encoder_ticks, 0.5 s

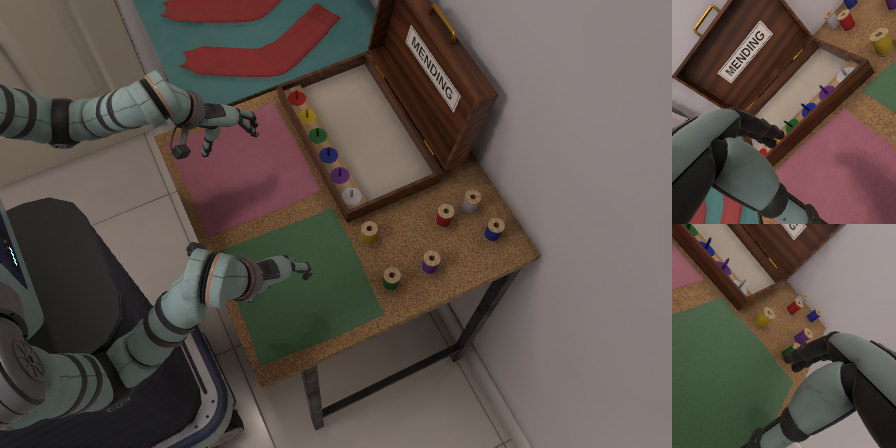R joints 10 -8 -2 130 33 -124 42, 408 -182 146, 0 0 -100, 100 0 0, 81, tips 13 -10 103, 18 89 104, 3 90 105. L joints 30 14 -25 118 50 -129 83, 456 107 163, 0 0 -100, -100 0 0, 81, tips 13 10 103, 18 -89 104, 3 -89 105. Torso joints 310. Base. Camera 309 -578 1189, 21 39 -90, 88 -48 0
2167,1958,2021,3528,2424,642,2524,81,13,-10,103,18,89,104,3,90,105,2384,2212,1758,3389,2621,584,2989,81,13,10,103,18,-89,104,3,-89,105,310,0,0,2048

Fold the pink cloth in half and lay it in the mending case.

2161,1958,2025,3536,2429,640,2522,81,13,-10,103,18,89,104,3,90,105,2383,2206,1756,3396,2620,573,2995,81,13,10,103,18,-89,104,3,-89,105,310,70,92,2018
